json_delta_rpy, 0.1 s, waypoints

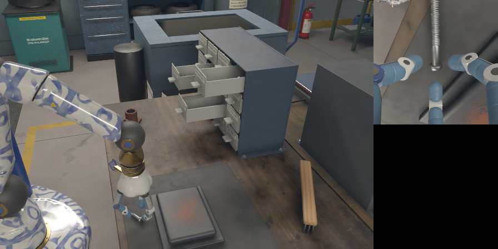R 376 126 39, 0 1 -100, 81 59 1, 35, tips 0 -26 146, 22 13 147, -22 13 146. Camera 706 -448 729, -27 81 -53, 95 31 0

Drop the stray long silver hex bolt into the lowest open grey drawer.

{"arm": {"position": {"x": 0.2, "y": 0.2, "z": -22.5}, "thumb": {"thumb_x": 0.0, "thumb_y": 0.5, "thumb_z": -0.3}, "index": {"index_x": 0.9, "index_y": 0.3, "index_z": 0.3}, "middle": {"middle_x": -0.7, "middle_y": 0.2, "middle_z": 0.3}}}
